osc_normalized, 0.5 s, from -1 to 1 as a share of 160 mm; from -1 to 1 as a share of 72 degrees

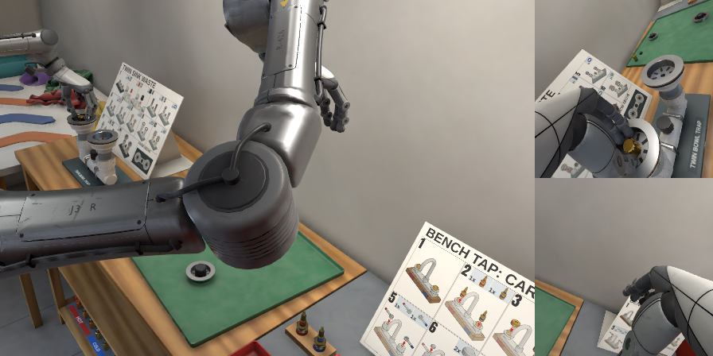R 667 -140 490, 0 0 -100, 100 0 0, 104, tips 9 -10 133, 25 112 135, 7 113 135, -11 113 131. L 404 749 192, -1 0 -100, -88 48 1, 23, tips 15 -30 134, 26 -70 135, 7 -69 136, -11 -45 65. Base. Camera 239 -785 843, 42 75 -51, 88 -46 5

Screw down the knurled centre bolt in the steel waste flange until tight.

[0.005, -0.003, -0.003, 0.000, 0.000, 0.000, -1.00, 0.000, 0.000, 0.000, 0.000, 0.000, 0.000, 0.000, 0.000, 0.000, 0.000, 0.000, 0.000, 0.000, -0.010, -0.009, -0.004, -0.001, 0.591, 0.60, 0.007, -0.020, 0.000, 0.002, 0.017, 0.001, 0.000, 0.023, -0.006, 0.000, 0.002, 0.025, 0.000, 0.000, 0.000]
